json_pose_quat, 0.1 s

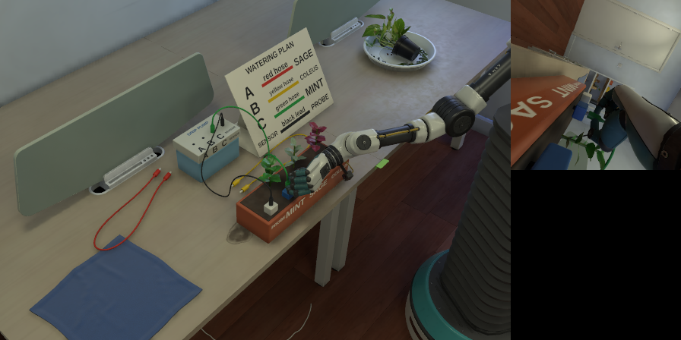R 777 -156 136, 89 -33 -31, 36 93 2, 2, tips 17 33 107, 19 55 109, 7 44 64, -10 41 58, -21 41 52. Base. Camera 1204 969 1296, -21 -71 -68, -96 29 0
{"arm": {"position": [0.777, -0.156, 0.136], "rotation": [0.580, 0.152, 0.794, -0.100], "gripper": 0.002, "thumb": [0.017, 0.033, 0.107], "index": [0.019, 0.055, 0.109], "middle": [0.007, 0.044, 0.064], "ring": [-0.010, 0.041, 0.058], "little": [-0.021, 0.041, 0.052]}, "base": [0.000, 0.000, 0.000]}

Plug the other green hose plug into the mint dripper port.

{"arm": {"position": [0.774, -0.158, 0.123], "rotation": [0.578, 0.152, 0.795, -0.100], "gripper": 0.000, "thumb": [0.020, 0.052, 0.094], "index": [0.024, 0.033, 0.091], "middle": [0.007, 0.045, 0.062], "ring": [-0.011, 0.042, 0.057]}}
